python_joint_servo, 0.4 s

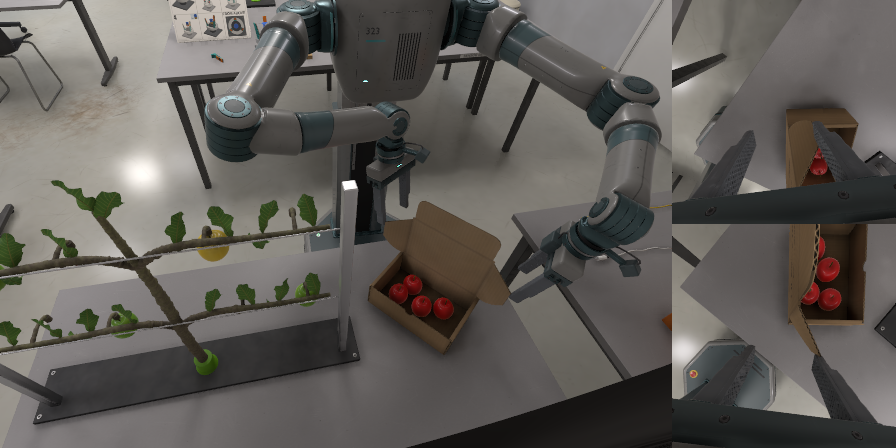R joints 88 25 -103 133 -112 77 76, 438 -36 196, 15 12 -98, 57 -82 -1, 80. L joints 83 31 -90 70 100 -84 -92, 696 200 195, -15 -20 -97, 77 -64 1, 80. Torso joints 780. Camera 1071 -287 887, -66 10 -75, 14 99 1
right.servo_j([1.527, 0.436, -1.804, 2.316, -1.963, 1.351, 1.330])
right.gripper.move(0.080)
left.servo_j([1.443, 0.549, -1.576, 1.222, 1.744, -1.463, -1.614])
left.gripper.move(0.080)
torso.move(0.780)

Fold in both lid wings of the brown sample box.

right.servo_j([1.527, 0.473, -1.817, 2.239, -2.068, 1.249, 1.168])
left.servo_j([1.427, 0.478, -1.560, 1.218, 1.788, -1.487, -1.643])
torso.move(0.779)
